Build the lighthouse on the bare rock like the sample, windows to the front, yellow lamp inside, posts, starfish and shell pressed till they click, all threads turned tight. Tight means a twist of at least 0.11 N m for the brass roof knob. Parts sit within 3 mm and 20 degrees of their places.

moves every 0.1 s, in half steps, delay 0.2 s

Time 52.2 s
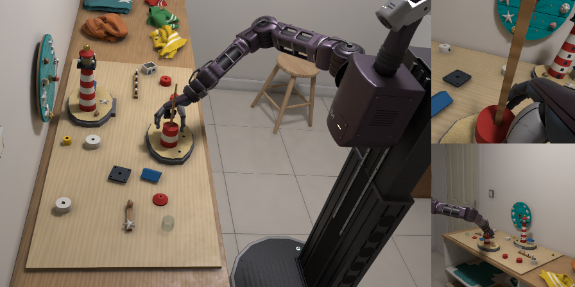C540 R498732537498587451400500506065t513500605i520578605m505578605r491533555l482533549e569664596

R502476522e509472513
R505466533e511462517
R503466534
R502476525
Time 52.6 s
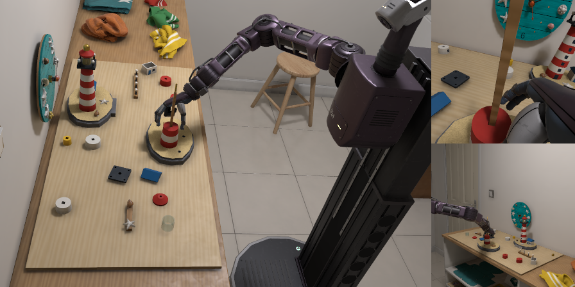C540 R498730539498587451400500506065t513500605i520578605m505578605r491533555l482532550e570662597

R494490520t500503500i499498500m500498500
R486502526500502500500t500508501i499495501m500496500r500501498l500501499
R474512541500504500500t500503500i500498500m500498500r500501500l500501500
R464518554500506500500t500499500i500501500m500501500l500500501e488504489
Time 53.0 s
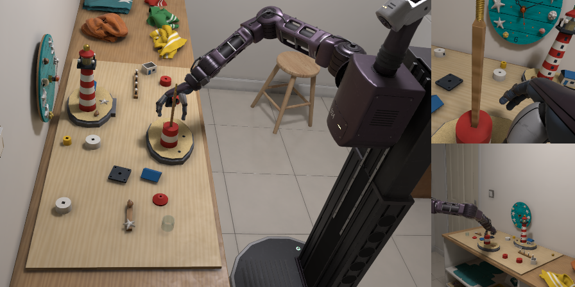C540 R498725546498587450400500506063t513502605i520577605m505577605r491533555l482532550e571656599

R460524557501508502500m500501500r500500501e492526491
R471536543501508502500m500501500
R484542527500506500500
R495536510500504500500
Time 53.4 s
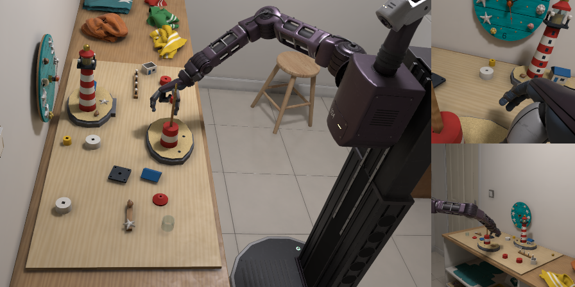C540 R491730556495587451400500510061t513503605i520576605m505577605r491534555l482533550e570660598

R500524500
R502512496
hold
hold
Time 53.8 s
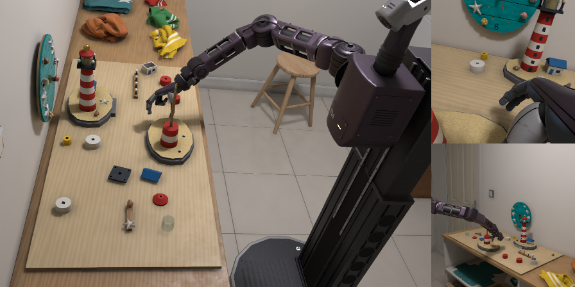C540 R489736558494587451401501512062t513502605i520577605m505577605r491534556l482533550e569664596

hold
B502497503
B508489514
B516478528
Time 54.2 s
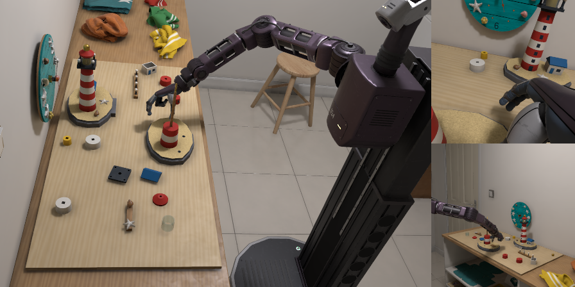C540 R489736558494587451401500512062t513502605i520577605m505577605r491534556l482533550e568664596

B524467542
B531459552
B536453560
B537452562
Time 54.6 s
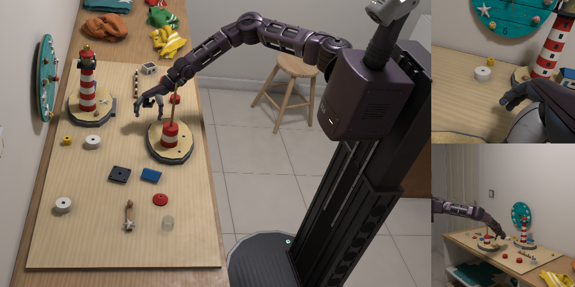C540 R476736552499587450400500503062t513502605i520577605m505577605r491534556l482533550e555664598

B536453561
B532458555
B527464546
B519474533
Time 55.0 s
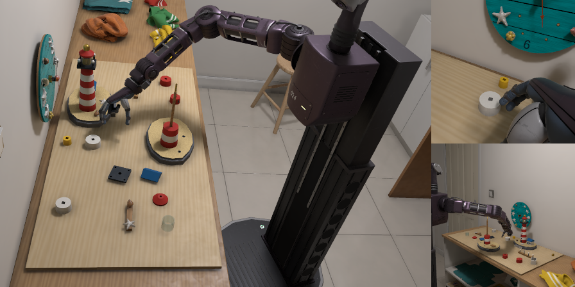C540 R448737537509587451402500482062t513502605i520577605m505577605r491534556l482533550e514664597

B511485519
hold
hold
hold
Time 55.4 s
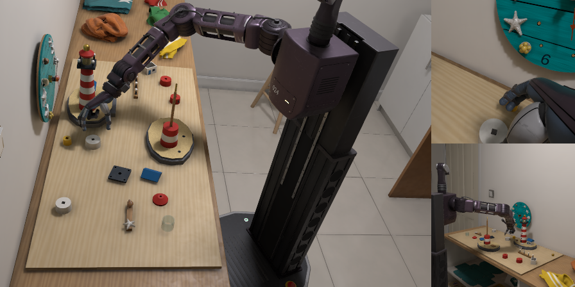C540 R440737531513587452403501476062t513502605i520577605m505577605r491534556l482533550e501664595

hold
hold
hold
hold
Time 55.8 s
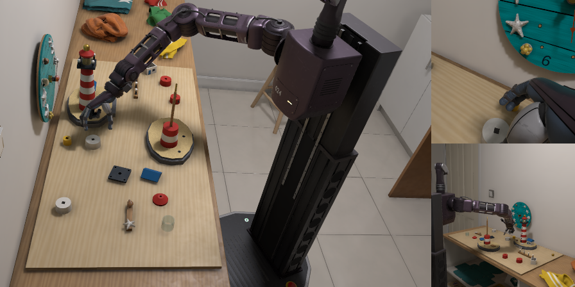C540 R441736531512587452403500476062t513502605i520577605m505577605r491534556l482533550e502664595

hold
R499502503
R495506510500502500500
R487512520500504500500
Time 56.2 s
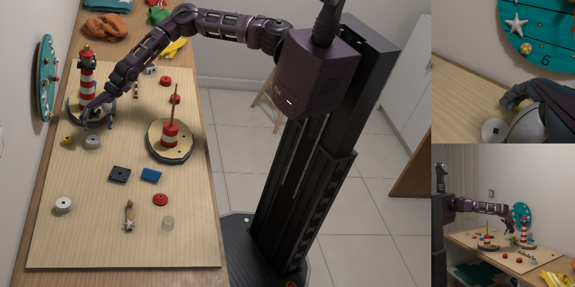C540 R441736531512587452403500476062t513502605i520577605m505577605r491534556l482533550e502664595

R483514525498506501500
R485514521
R489510516
R495504508501502502500
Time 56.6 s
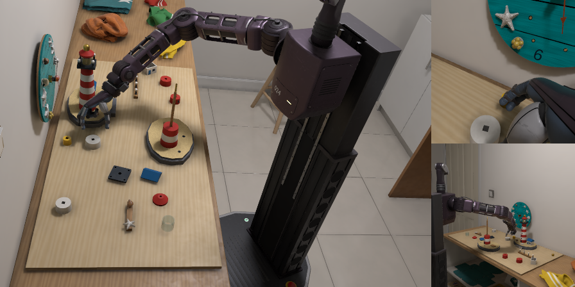C540 R437739535511586451402500479062t513502605i520577605m505577605r491534556l482533550e503669596

hold
hold
hold
hold
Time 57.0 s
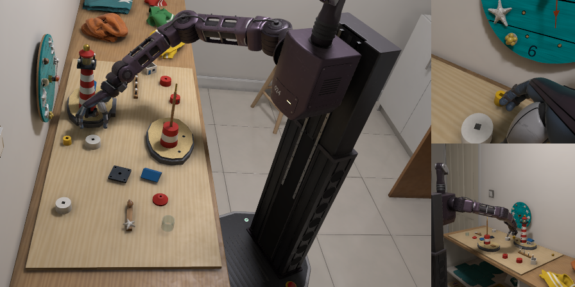C540 R436740537510587451402500480062t513502605i520577605m505577605r491534556l482533550e503670595

hold
hold
R503496498
hold
R503498498
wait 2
R505502492
R505508485
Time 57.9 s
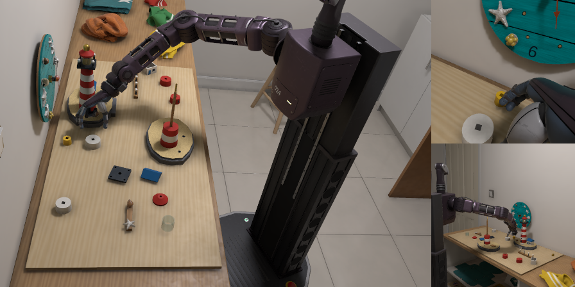C540 R436740536510587451402500480062t513502605i520577605m505577605r491534556l482533550e503670595

R507520474
R509530466
R508534468
R508532478t500503500i500497500m500497500
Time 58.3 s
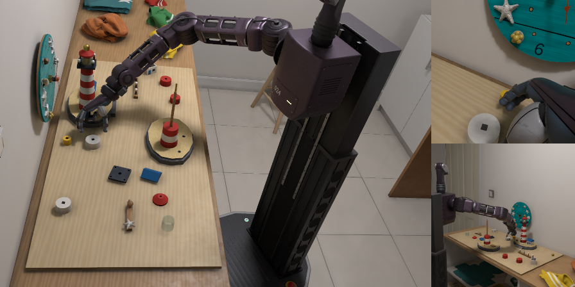C540 R437743533510587451402500480062t513502605i520577605m505577605r491534556l482533550e503671593

R505528490i500498500m500498500l500500499
R504520495i500497500m500498500
R503510501t500503500m500498500
Rt500499500i501500500m500499500l501500500
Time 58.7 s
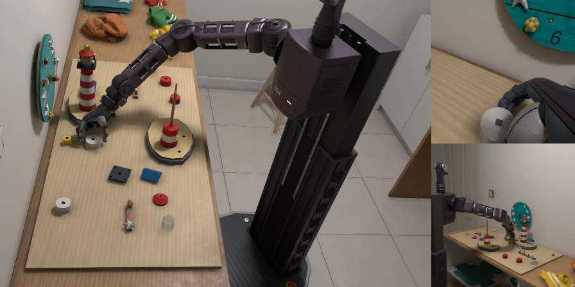C540 R438750529510587451402500480057t513505605i520574605m505575605r491534555l482533550e502676588

R502498499t500504500i500498500m500497500
Ri500495500m500495500
Rm500495500
Rt500503500i500495500m500495500
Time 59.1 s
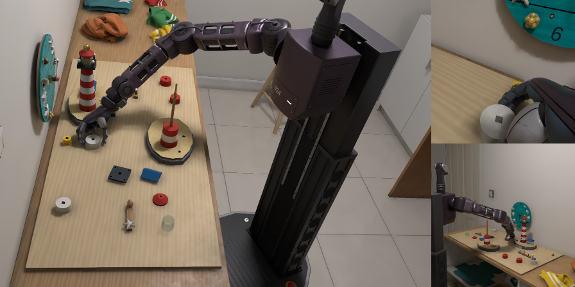C540 R438750529510587451402500480051t513508605i520572605m505571605r491534555l482533550e502677588

Rt500504500i500495500m500495500
Ri500495500m500495500
Rt500499500i500499500m500499500
Rt500505499i500499499m500498499
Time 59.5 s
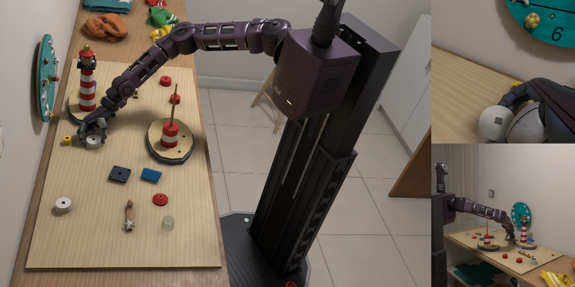C540 R438750529510587451402500480045t513509605i520566605m505566606r491534555l482533550e502677588

Rt500510499i500497500m500497499r500500497l500500498
Rt501514499i499495500m500495499
Rt501512499l501500498
Rt501513499i499492499m500492499r500500498l501500498
Rr500500498
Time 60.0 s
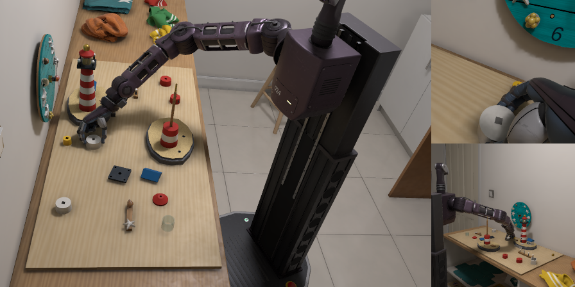C540 R438750529510587451402500480043t513511605i520567606m505567605r491534553l482533548e502677588

Rr500500498l500500498
Ri500493499r500500498l500500498
R503492498
R503482498r500500498l500501498
R502462496
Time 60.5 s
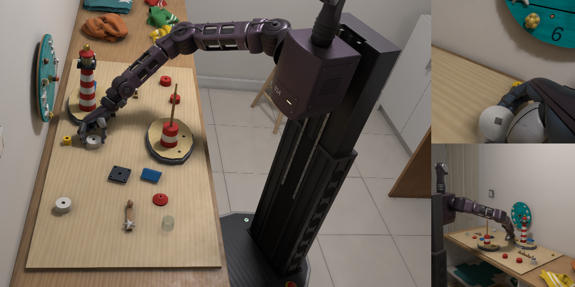C540 R438750529510587451402500480043t513510605i520565605m505566606r492534550l482533545e502677588

R503442493500502500500e482428502
R506436491499506498500i499494499r500501499l500501499e483424504
R508444490499508498500e495454515
R507454488500510500500
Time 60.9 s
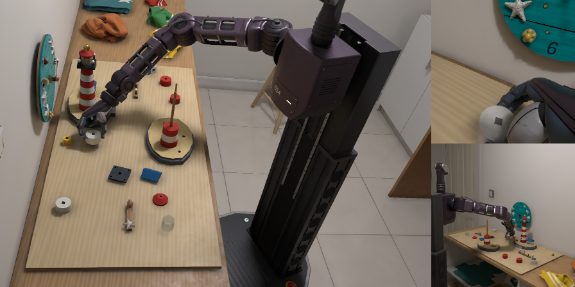C540 R437741528509587451402500481043t513510605i520565605m505566606r492534549l482534543e500665589

R504456488501512502500
R503458486500512500500r500501499l500501500
R505446478500516500500
R505422468500522500500
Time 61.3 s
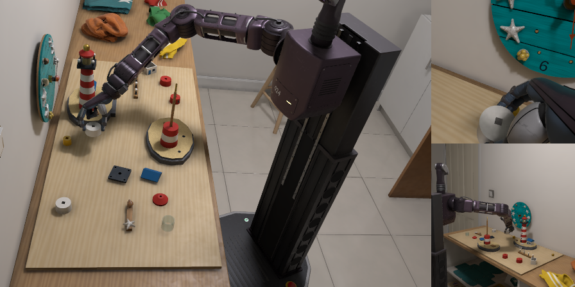C540 R438732526506587450401500489043t513510605i520565605m505566606r492535548l482535543e501664593

R507402460500530500500
R508394457500532500500
R508394457500532500500e489462479
R508394457500532500500e485458469
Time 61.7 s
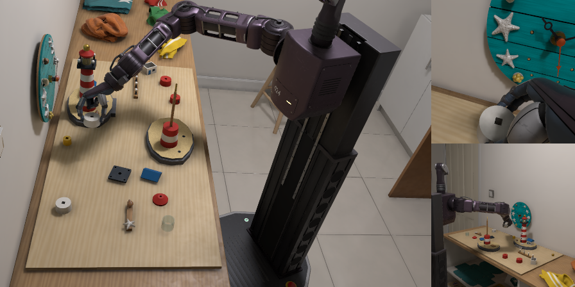C540 R438718520498587450400500504043t513510605i520565605m505566606r492535547l482535543e501661594

R508394457500534500500e483454463
R508396457500534500500e485452455
R508394457501532502500e485444443
R508396457503532501500e489440438
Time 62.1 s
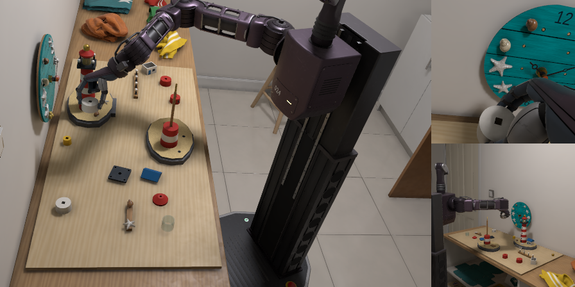C540 R439694511485586452404500529043t513510605i520565605m505566606r492535547l482535543e498651587

R507400460502530499500e495430437
R507412462500526500500e501424440
R506432472500522500500e506434451
R504452481500516500500e508452464
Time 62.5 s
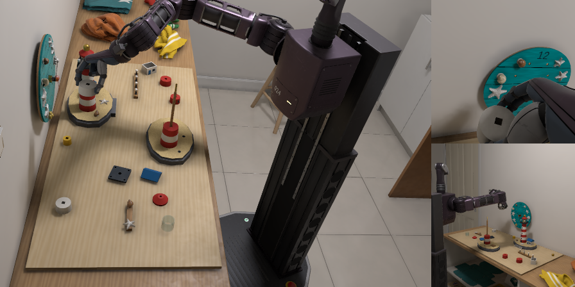C540 R440676503476587456412500548043t513510605i520565605m505566606r492535547l482535543e497638575

R505474490e505472478
R504488495501502502500e502488492
hold
hold
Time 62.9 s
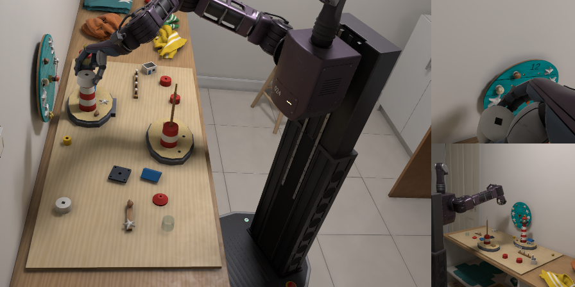C540 R440669501473587458416500554043t513510605i520565605m505566606r492535547l482535543e498631569

R502500499500500500500
hold
hold
B499504495
B498511488
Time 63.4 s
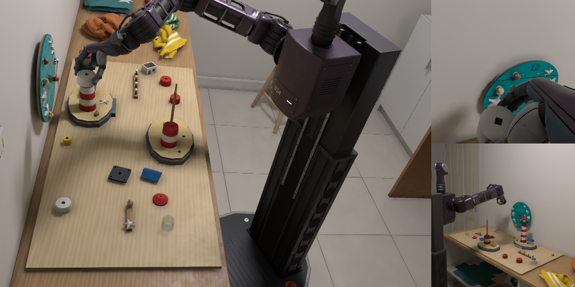C540 R440669501473587458416500554043t513510605i520565605m505566606r492535547l482535543e498631569

B497519478
R508496495 B497527470
B496535461
B495541454
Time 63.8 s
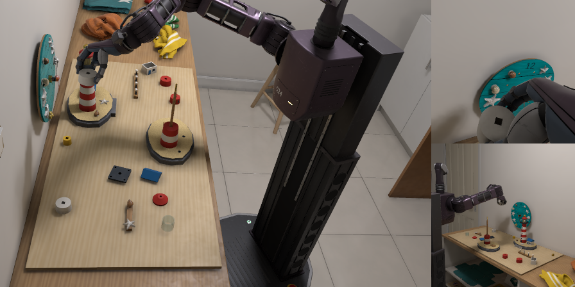C540 R441669504471587459419500558043t513510605i520565605m505566606r492535547l482535543e504631569

B494547446
B494553439
B494558434
B494562430
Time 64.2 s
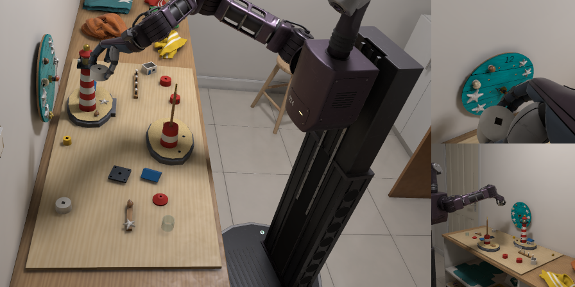C540 R449669513465587464428500569043t513510605i520565605m505566606r492535547l482535543e521631568

B493567425
B493569423
B494570421
B494571419
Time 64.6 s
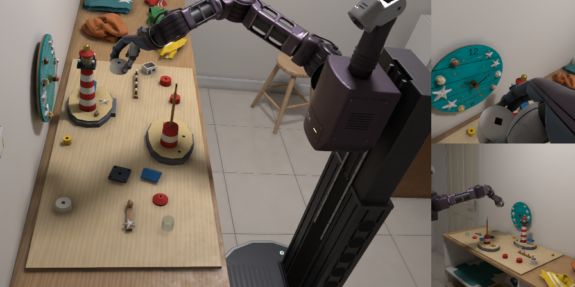C540 R460669522459587471442500582043t513510605i520565605m505566606r492535547l482535543e539631564

B494571418
B494570420
B494568423
B493567425
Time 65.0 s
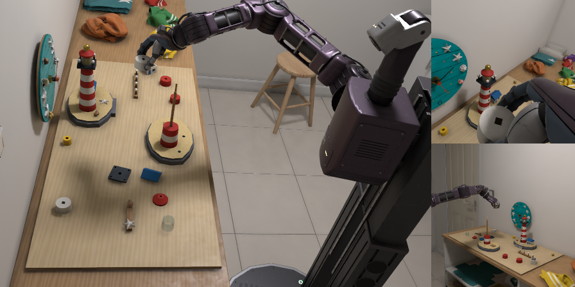C540 R478669532453587483466500594043t513510605i520565605m505566606r492535547l482535543e568631549

B493562430
B494557435
B495553440
B495547447
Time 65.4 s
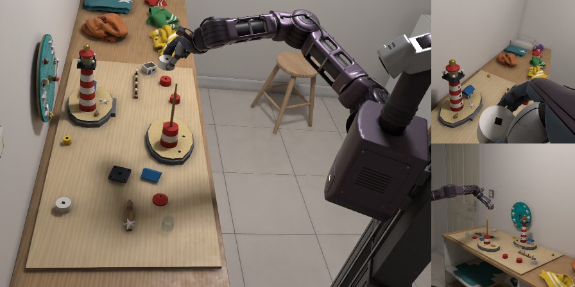C540 R493669535451587493485500599043t513510605i520565605m505566606r492535547l482535543e582631537

B495540454
B495533461
B496526470
B498518480
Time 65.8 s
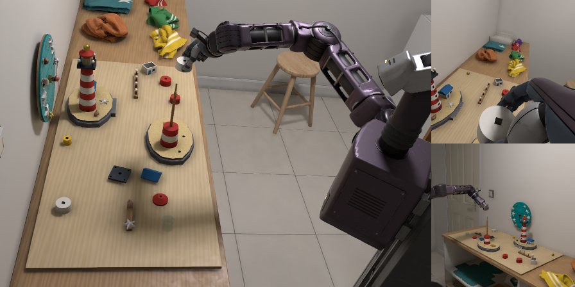C540 R505669536450587501502500600043t513510605i520565605m505566606r492535547l482535543e594631523

B499510489
hold
hold
hold
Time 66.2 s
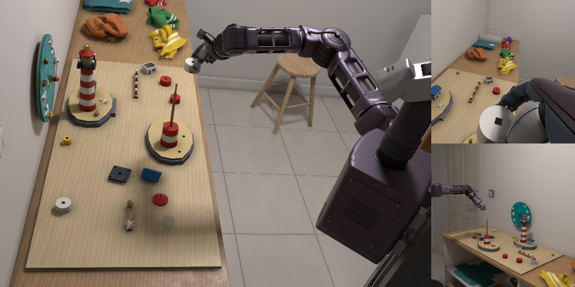C540 R510669536450587505509500600043t513510605i520565605m505566606r492535547l482535543e598631517

hold
hold
R498508494
R500522496500498500500e500500500
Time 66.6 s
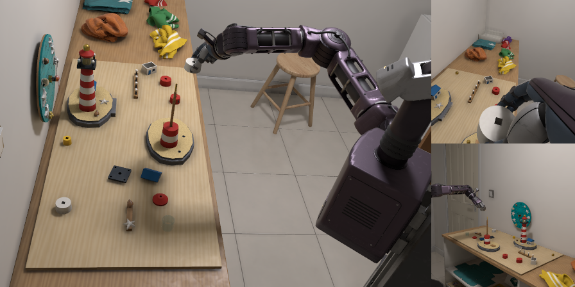C540 R510669536450587504509500600043t513510605i520565605m505566606r492535547l482535543e598631517

R497542495e496498498
R495550492500496500500e492496495
R495548492500496500500e492498495
R496534493
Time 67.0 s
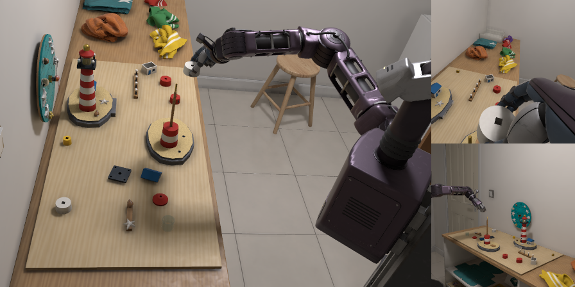C540 R510673536450587504508500600043t513510605i520565605m505566606r492535547l482535543e597631517

hold
R501504497
hold
hold
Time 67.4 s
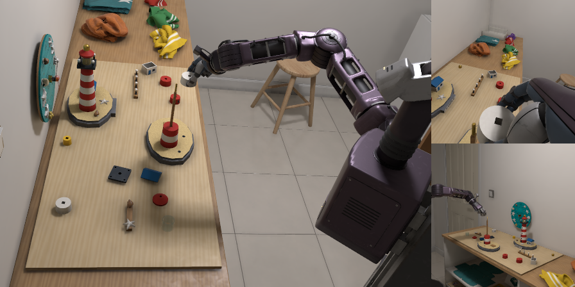C540 R509681535450587503506500600043t513510605i520565605m505566606r492535547l482535543e596632516

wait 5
R490500499
R477500501501498497500
R462504501500498496500
R455506500501496494500
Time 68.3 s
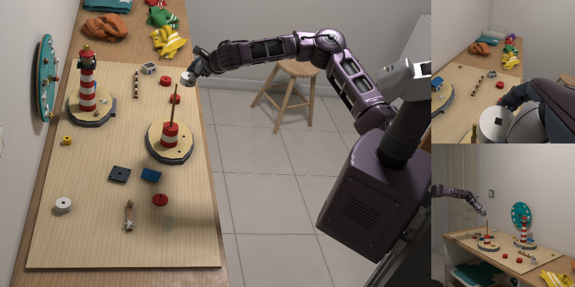C540 R508681536450587503506500600043t513510605i520565605m505566606r492535547l482535543e595632516

R465514501
R483522499
R497528499500500500500
R501534497
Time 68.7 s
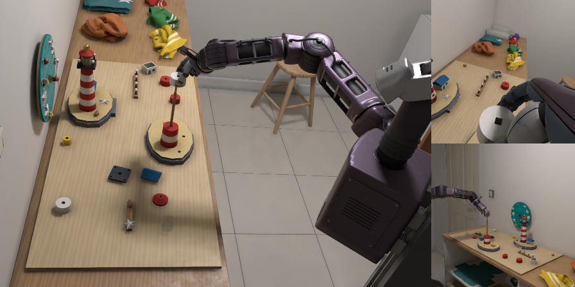C540 R500684536453588502504500600043t513510605i520565605m505566606r492535547l482535543e587635513

R501538497
R500542496
R501550497e490520499
R501560497
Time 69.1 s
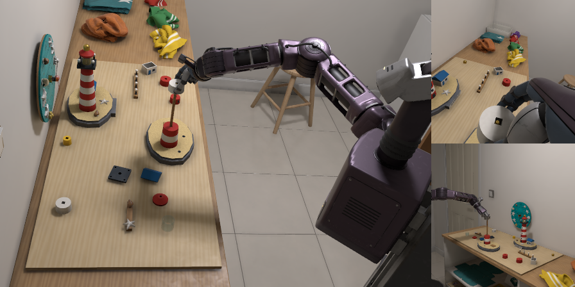C540 R500692536453588502504500600043t513510605i520565605m505566606r492535547l482535543e586639513

R501570497
R501578497
R501582497
R501582497e487548494
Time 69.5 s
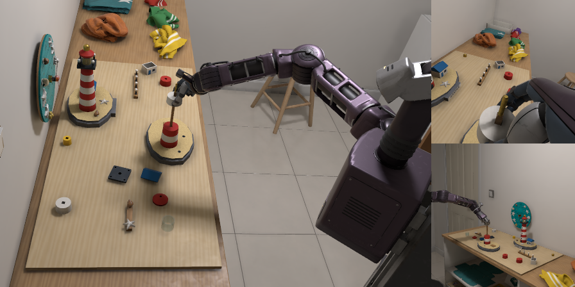C540 R500705536453588502504500600043t513510605i520565605m505566606r492535547l482535543e584646513

R502578496e485546491
R502570496e486542490
R502554496e487536492
R501534497t500510499i499496500m500495499e493520493
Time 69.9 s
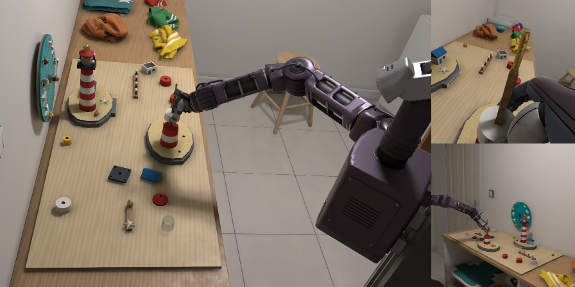C540 R500721536453588502504500600043t513510605i520565605m505566606r492535547l482535543e582655511

R501514497t500503500i500499500m500498500e495510496
Rt500499500i500501500m500501500
R501500497t500497500i500503500m500503500
Rt500495500i500505500m500505500
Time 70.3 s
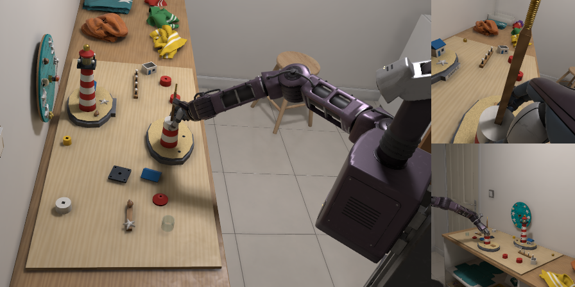C540 R500726536453588502504500600044t513509605i520566605m505566606r492535547l482535543e581658510

Rt500491500i500510500m500511500r500500501l501498502
R501498497t500494500i500508500m500508500r500499505l500499502
Rt499498500r500500504l500499503
Rr500499503l500499502
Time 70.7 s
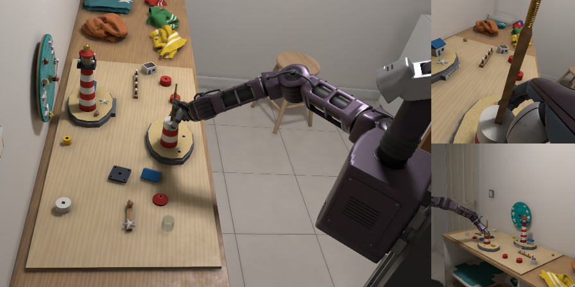C540 R500726536453588502504500600059t513502605i520574606m505575606r492535548l482534544e580658510

Rr500500502l501498503
Rl501499503
Rr500500502
hold
Rr500500502l500500501
R505494497l500500501
R515484497r500499501l500500501
